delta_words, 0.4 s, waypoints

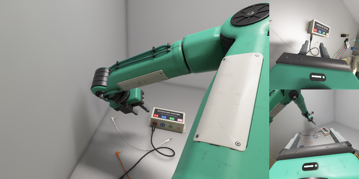R 463 296 264, -87 7 48, 48 5 87, 110. L 30 447 491, 55 78 30, 84 -50 -22, 41. Camera 591, 1 58 81, 100 -1 0

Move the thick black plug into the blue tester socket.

R right 0 tipaway 0 L right 17 down 56 away 7 tipnear 5 cw 2
